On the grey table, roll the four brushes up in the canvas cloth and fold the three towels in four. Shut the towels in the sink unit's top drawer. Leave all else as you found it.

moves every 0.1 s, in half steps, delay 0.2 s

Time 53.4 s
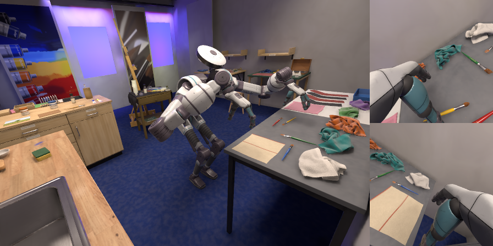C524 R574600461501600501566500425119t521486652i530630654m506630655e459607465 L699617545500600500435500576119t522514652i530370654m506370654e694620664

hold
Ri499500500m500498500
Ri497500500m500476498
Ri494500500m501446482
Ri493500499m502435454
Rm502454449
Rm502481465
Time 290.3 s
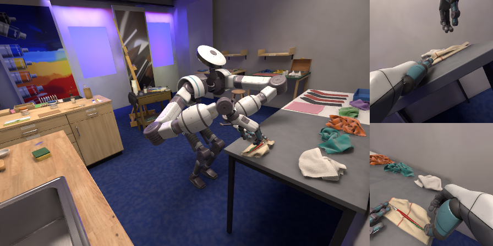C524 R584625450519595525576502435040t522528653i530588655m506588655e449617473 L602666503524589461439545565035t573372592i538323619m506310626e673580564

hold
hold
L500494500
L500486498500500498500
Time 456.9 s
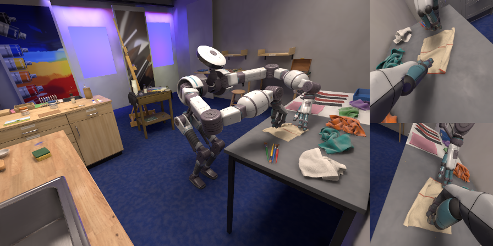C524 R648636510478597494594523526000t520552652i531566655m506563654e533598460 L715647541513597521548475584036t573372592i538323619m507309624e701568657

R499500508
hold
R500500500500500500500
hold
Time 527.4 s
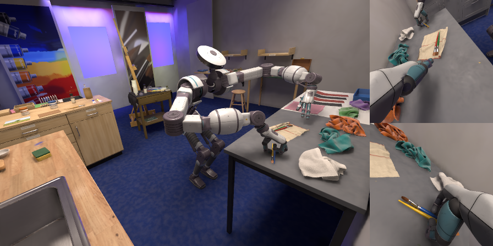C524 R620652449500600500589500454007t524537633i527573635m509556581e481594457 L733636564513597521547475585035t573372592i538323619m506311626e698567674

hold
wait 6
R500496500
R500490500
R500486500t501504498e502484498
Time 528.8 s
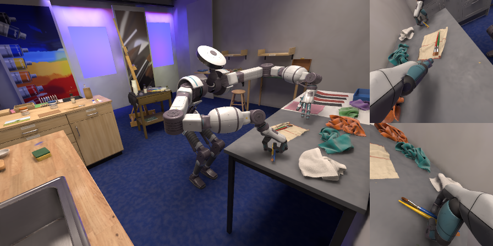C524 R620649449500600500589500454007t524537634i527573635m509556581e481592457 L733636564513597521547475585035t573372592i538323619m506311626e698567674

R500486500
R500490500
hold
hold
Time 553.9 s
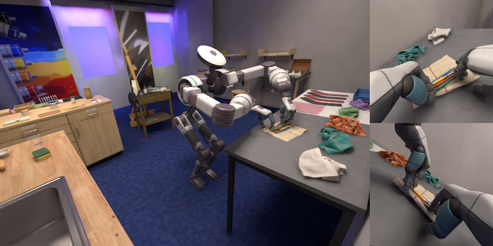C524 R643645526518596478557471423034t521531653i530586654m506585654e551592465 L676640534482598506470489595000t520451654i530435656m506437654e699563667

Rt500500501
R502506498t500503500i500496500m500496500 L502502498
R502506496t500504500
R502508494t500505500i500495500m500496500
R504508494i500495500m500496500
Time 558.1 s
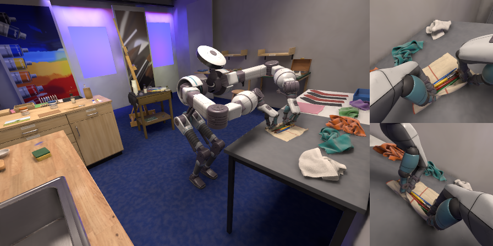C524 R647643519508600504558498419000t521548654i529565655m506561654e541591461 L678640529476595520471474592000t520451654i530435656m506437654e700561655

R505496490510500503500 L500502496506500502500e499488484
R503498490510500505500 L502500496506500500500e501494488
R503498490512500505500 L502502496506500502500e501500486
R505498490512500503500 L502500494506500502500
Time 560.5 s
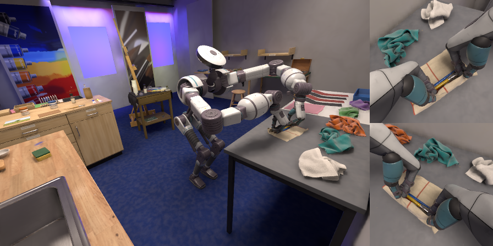C524 R650642511490586549554546430000t521549654i529565656m506562654e533598460 L680641525467584542475449583000t520451654i530435656m506437654e700558636

R502504494508500503500
R500504496506500502500 L500502498
R500500498504500502500 L500502500502500500500
hold
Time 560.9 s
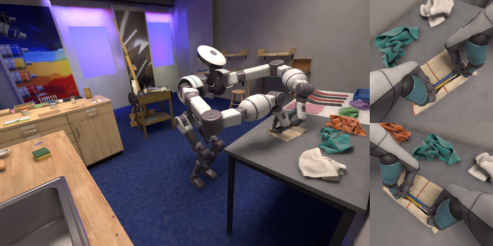C524 R650643510488582555553553433000t521549654i529565656m506562654e533599460 L680642524466582545476446581000t520451654i530435656m506437654e700558633

L500500500
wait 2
R502500498 L500500498
R502500496502500500500 L502500496502500500500
R503502492 L503500492504500502500
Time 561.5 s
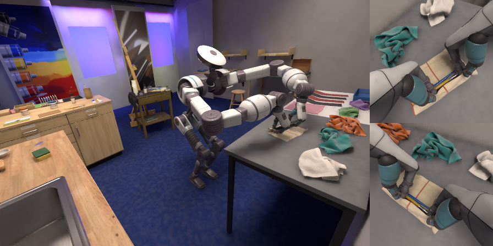C524 R650643510487582556552554434000t521549654i529565656m506562654e533599460 L680642524466582546476445580000t520451654i530435656m506437654e700558632

R503502488504500502500 L503502490504500502500
R505502486506500502500 L505502488504500502500
R507502486506500502500 L505502486506500502500e496496474
R507502486506500502500 L507502486506500502500e496496476
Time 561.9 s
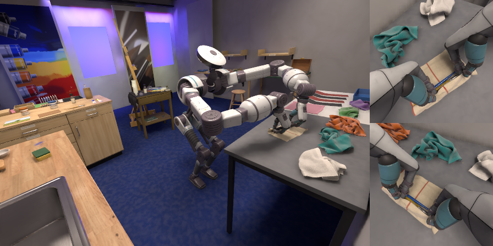C524 R651643508486580558552556435000t521549654i529565656m506562654e534600460 L681642523465581548477443579000t520451654i530435656m506437654e700559629

R507502484506500502500 L505500484506500500500e496498476
R505502486 L505500488504500500500e497502480
R505500488504500500500 L503500488504500502500e497500484
R503502492 L505502492e497496488
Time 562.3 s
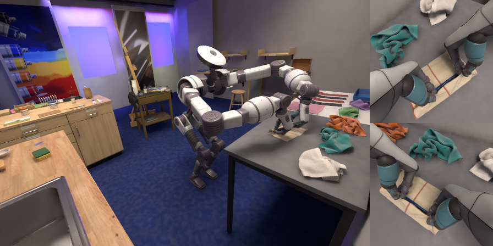C524 R652643505485578561551559437000t521549654i529565656m506562654e534601461 L682642520464578551477440577000t520451654i530435656m506437654e699558625

R502504494 L502502494502500500500e499502492
Le498498494
hold
hold
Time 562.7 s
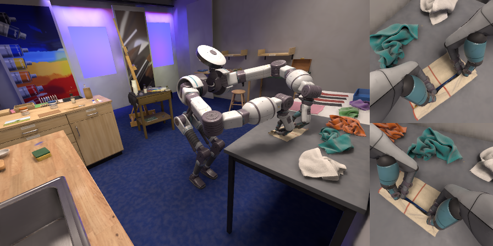C524 R653644503485576563551560438000t521549654i529565656m506562654e534601461 L682642519463577552478438575000t520451654i530435656m506437654e698558621

hold
hold
R500500498 L502500498
R500500496 L502500496
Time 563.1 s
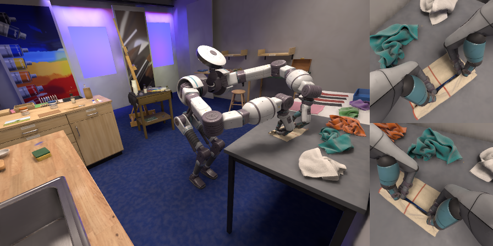C524 R653643504485577563551560438000t521549654i529565656m506562654e534601461 L682642519464577552478438575000t520451654i530435656m506437654e698558621

R502500494 L502500494
R503500492 L503500492
R505502488 L505500490
R505502486 L505500488
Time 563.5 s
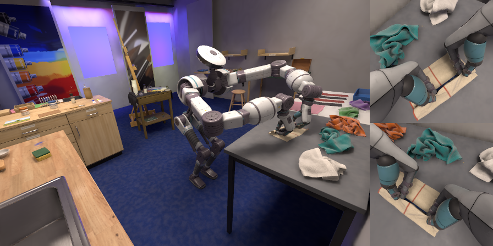C524 R653644503485577563551560438000t521549654i529565656m506562654e535601461 L683642518463577552478438575000t520451654i530435656m506437654e698558620

R505502486 L505502486
R505500488 L505502486
R505502486e506494500 L505502488
R505504486e506494500 L505502488
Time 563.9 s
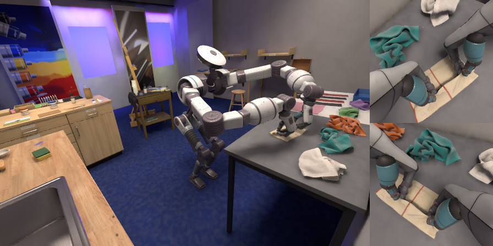C524 R654644500485576563551560438000t521549654i529565656m506562654e535601461 L684642515463577553478438575000t520451654i530435656m506437654e698558618

R505504488e504496500 L505504490
R505504492500500500500 L503504490
R503502492 L502504494
L502502496
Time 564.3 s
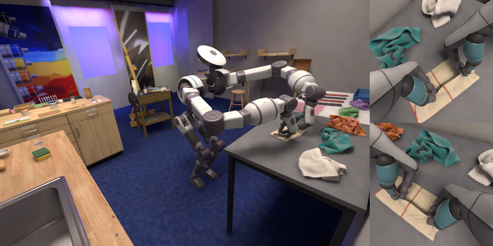C524 R655645498485576563551561438000t521549654i529565656m506562654e536600461 L685643513463577553478438575000t520451654i530435656m506437654e697559616

R500500498
hold
L500500500
hold
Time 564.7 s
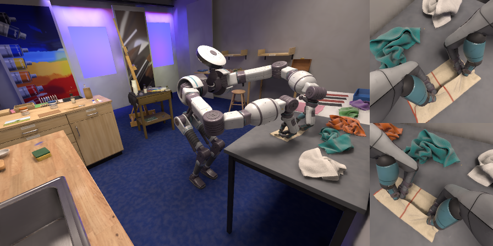C524 R655645497485576563551561439000t521549654i529565656m506562654e536600461 L685643512463577553478438575000t520451654i530435656m506437654e697560615

Rt502519493 Li499509497
Rt502512496i501490497m500501499 Lt501494498i499504499m500498500
Rt501500498i501503499m500509500 Lt501503499i500492501m500491500
R500498500498500500500t500491499i501512500m500514500 L500498500498500500500t501509499i500493498m500487500
Rt500490500i500512499m500512501 L500498500496500500500t502509499i500486500m500489500
R500498500496500500500t500491501i500510499m500507501 L500498502496500498500i500487500
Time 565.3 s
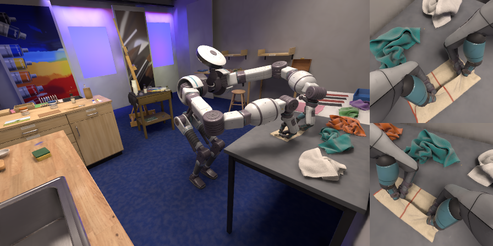C524 R656645497485576563551561438000t521549653i530566656m506565654e536601461 L685643512464577552478438575000t520452654i530435656m506434654e697560615

R500500500496500498500i500503499m499505501 Lt500503500i500494499
Rt500499500m499505501 L500500500498500500500i500500499
Ri500499500m499505501 L500500498498500500500
R500502500
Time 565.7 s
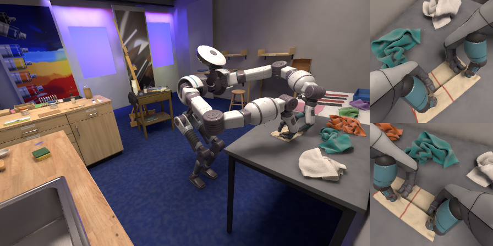C524 R656644497486578561551558437017t521539653i530578654m506575654e535600461 L685643512464578551477440577018t521461653i530422655m506423654e698559617

hold
Rm500505502
hold
Rt500497500i500502500m500508502 Lt500502500i500498500m500497500
R502500498498498500500t500494500i500506500m500512501 L500498500498498500500t500505500i500494500m500494500
R502498498496496500500t500491500i500509500m500517501 L502496500496496498500t500509500i500491500m500491500
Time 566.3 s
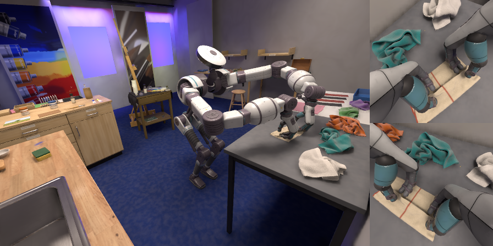C524 R655644497486578561551558437017t521539653i530577654m506576654e535600461 L685643512465579550477441577018t521462653i530423654m506423654e698559617

R502494498494494498500t500490500i500511500m500520501 L504490500494494498500t500510500i500490500m500490500
R502490500492492495500t500489500i500511500m500522500 L504488498492492497500t500511500i500490500m500489500
R504488500490490495500t500489500i500511500m500522499 L504486498488490495500t500511500i500489500m500489500
R504488500486490495500t500489500i500510500m500521499 L502486500486490493500t500511500i500489500m500489500
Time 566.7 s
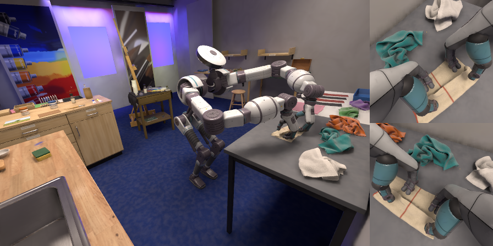C524 R656643496485581557554555436041t521528653i530588654m506591654e536599461 L685641512464581546474443578039t521471653i530412654m506412654e698559619

R502488502484494493500t500489500i500510500m500519499 L500488502484494493500t500511500i500489500m500490500
R498490504485498491500i500507500 L500490506484498493500t500508500m500493500e503490536
R498492506485500491500m500498501 L500492506482498493500e503490540
R497492508483500491500m500488501 L500492506483498491500
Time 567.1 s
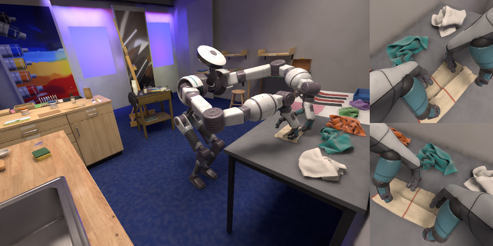C524 R656640496487587547560545434076t521514653i530602654m506618653e535596460 L686639512466587535467454583069t521486653i530397655m506397654e699557627

R497492510482500493500m500487501 L497494508483500491500
R497494510482500493500m500492501e496486498 L499496510482500493500
R497494510485500491500e494484498 L499496510482500493500
R497494512485500491500 L499496512482500493500
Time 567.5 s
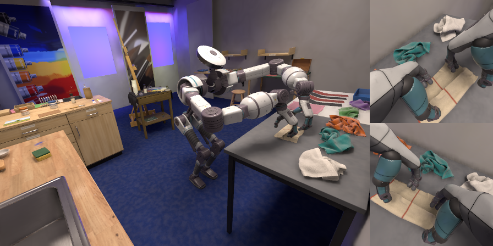C524 R656639497491592537562534429072t521512653i530604654m506606654e534594459 L686638512471592525464466587071t521488653i530396655m506396654e700556634

R495496514482500493500 L497496514483500491500
R495496516482500493500 L497496516485500491500
R495496518483500491500 L499496516484500493500
R495498518485498491500 L497498516482500493500
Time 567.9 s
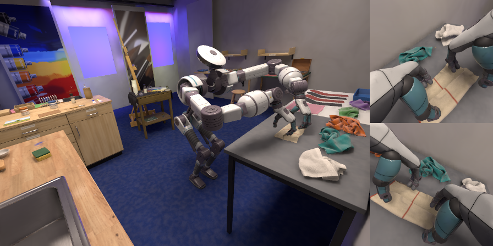C524 R655638499498597524564519426071t521512653i530604654m506604655e533591459 L686637515478597512462480591071t521488653i530396655m506396654e700557645

R495498518484500493500 L497500518483500491500
R495498520484500493500 L497500520483500491500
R495498520484500493500 L497500518484500493500
R493500518486500493500e504492500 L497502518488500495500e497506536
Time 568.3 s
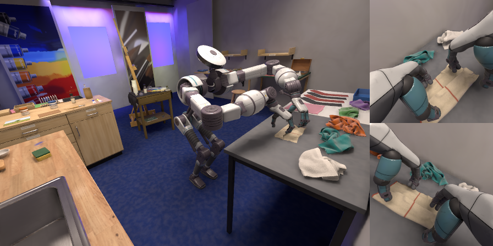C524 R655638503504599512565507424071t521512653i530604654m506604655e533591459 L685636518484599499462494592071t521488653i530396655m506396654e700560655

R495500512490500495500 L497500512492500497500
R495500508494500498500 L497500508494500498500
hold
hold
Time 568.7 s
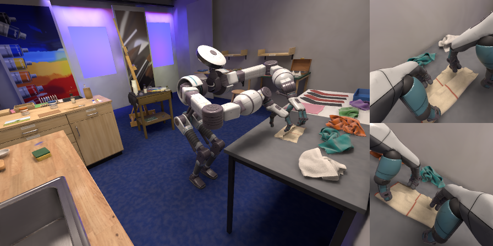C524 R654637505508600505565498424071t521512653i530604654m506604655e534590459 L685636520487599493462501592071t521488653i530396655m506396654e700561660

hold
R504500498500498500500t501498500i500502500m500501500 L500500502500498500500t500502500i500498500m500498500
R506500498
R510502497500496498500 L498500504500496500500i500499500
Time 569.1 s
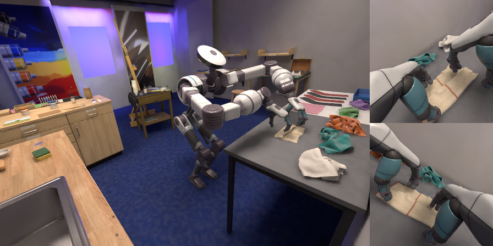C524 R654638505508600504565498424072t521512653i530604654m506604655e534590459 L685637521487599492461502592072t521488653i530396655m506396654e700561661

R512502495502494498500 L498502506500494500500
R515506491502494498500 L495506508500492498500
R517506491502494498500 L496508506500490498500
R515510493502492498500 L496510506500490498500
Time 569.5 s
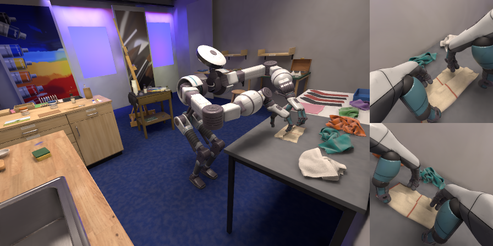C524 R656638504509599505568498427074t522511653i530605654m506605655e534591459 L684637522488599492457503590075t521490653i530395655m505394654e700562662

R510510495502492498500 L498512506500490498500
R506514496502494498500 L498514504500490500500
R502516498502494498500 L498514502500492500500
R500522498 L500520500
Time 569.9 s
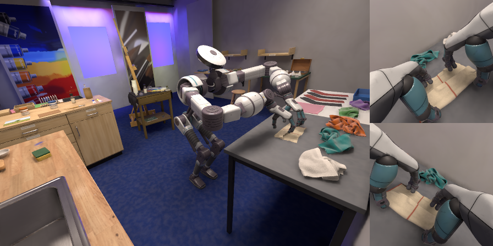C524 R659640503509599507572498430074t522511653i530605654m506605655e533593459 L684639523490599491451503587075t521490653i530395655m505394654e700563662

R500522498e496506500 L500524500500498498500
R500520500 L500526500
R500516500 L500520500
R500514500 L500514500
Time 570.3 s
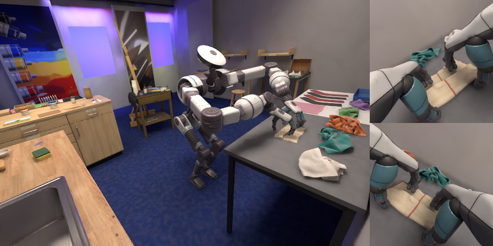C524 R659644503509599508573499431074t522511653i530605654m506605655e533594459 L684643523491599490449503586075t521490653i530395655m505394654e700564661

R500508500 L500510500e500498498
R500504500
hold
L500500500
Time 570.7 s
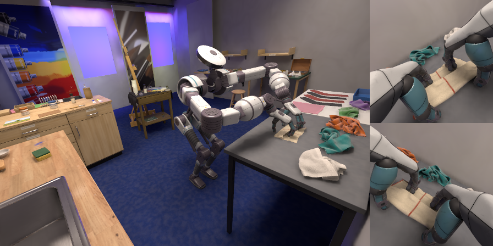C524 R659647503509599508573499431074t522511653i530605654m506605655e532596459 L684646523491599490449504586075t521490653i530395655m505394654e700565661

hold
Rt500503500i500497500m500498500 Lt500498500i500502500m500501500
R500500502t500506500i500494500m500495500 Lt500494500i500505500m500505500
R498500502t500509500i500491500m500492500 L498500502502500502500t500491500i500509500m500508500
R498500504t500511500i500490500m500490500 L498500504t500489500i500510500m500510500
Rt500511500i500489500m500489500 L498500504t500489500i500511500m500511500
R498500502t500499500i500499500m500499500 L498502504t500491500i500505500m500509500
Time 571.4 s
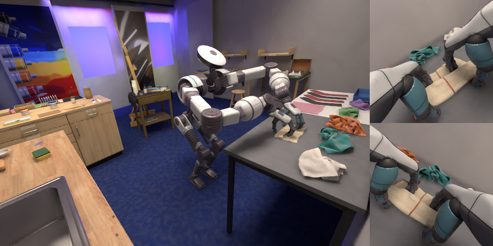C524 R659647503509599508573499431060t522518653i530598654m506599655e532596459 L683646523490599491449502586061t521483653i530402655m506401654e700565661

R498500502t500503500i500498500m500499500 L498502504502500502500t500498500i500505500m500504500
R498500502t499500500i500498500m500497500 L498500504t500498500m500503500
R498500502t500504500i500496500m500495500 L498500504i500503500m500501500
R498500502t500501500i499500500m500499500 L498502504502500500500t501493499i500505499m500503500
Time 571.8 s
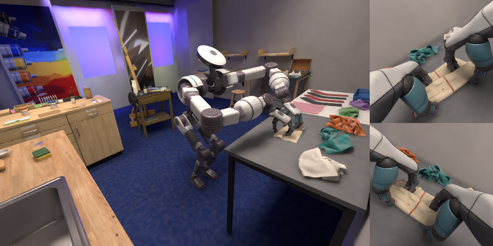C524 R658647503510599508573499431050t522522653i530593654m506593655e532596459 L683646524489599491449502586043t521474653i530409655m506410654e700565661

R498500504t500506499i500498500m500499499 Lt501488498i500508499m500504500
R498500504t501510498i500494499m500497499 L498500502t501491498i500506499
Rt501512498i500493499m500496499 L498502504502500502500t500497500i500503500
Ri500493499 Lt500497500i500503500
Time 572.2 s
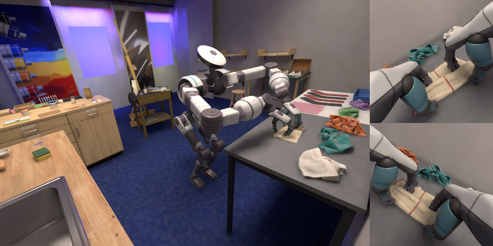C524 R658647504510599508573498431043t522526653i530590654m506590654e532596459 L683646524489599493449501586036t522470653i530414654m506413654e700565661

R500502500m500497500 Lt500499500i500502500
Rt499500500i500499500
Rt499499501 L498506500t499499500
Rt499498501 Lt499499500
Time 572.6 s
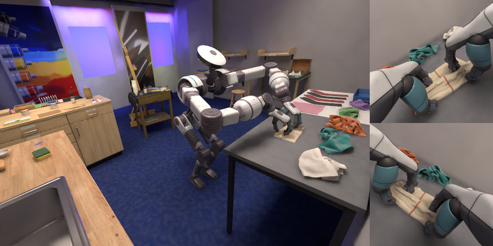C524 R658646504510599508573498431029t523536651i530583654m506586654e532596459 L682646525488599493449500586034t522469653i530415655m506414654e700565661

hold
Lt500499500i500501500
Rt499499500i500501501
hold
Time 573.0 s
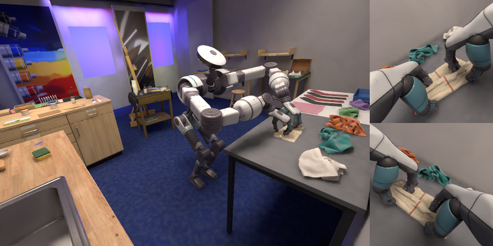C524 R658646504510599508573498431030t522534652i530583653m506585654e532596459 L682646525488599493449500586035t522470653i530415654m506414654e700565661

Rt500498500 Lt499500500
hold
Ri500501500
R500502500t500498500i500503500m500501500 L500504500t500501500i500498500m500499500
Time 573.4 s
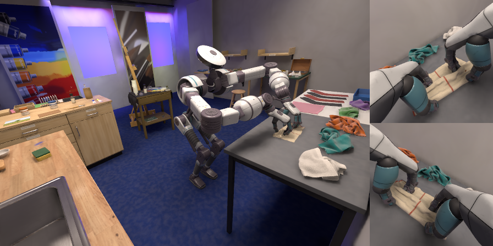C524 R658646504510599508573498431032t522532652i530584654m506585654e532596459 L682646525488599493449500586035t522470653i530415655m506414654e700565661

Rt499494501i500506501m500505501 L500502500t500504500i500495500m500495500
R500500500t499492501i500508501m500507501 L500500500t500506500i500492500m500493500
Ri500506500m500506500
L500498500
